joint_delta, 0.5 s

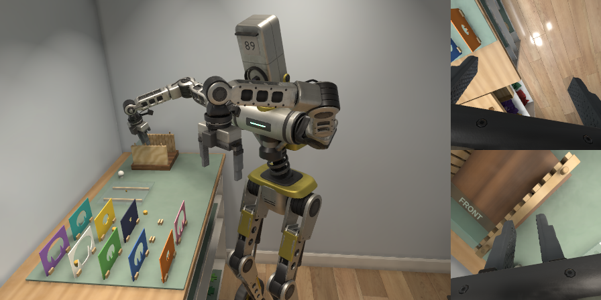R joints 49 104 -67 76 -86 89 148, 190 -674 170, -29 -4 -96, -10 100 -1, 26. L joints 135 26 -121 66 -51 99 -147, 499 197 431, 0 0 -100, 0 100 0, 110. Torso joints 441. Base. Camera 1074 802 860, -64 -65 -41, -70 71 -4

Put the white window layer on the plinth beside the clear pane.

R501509477538538467576500 B500500500
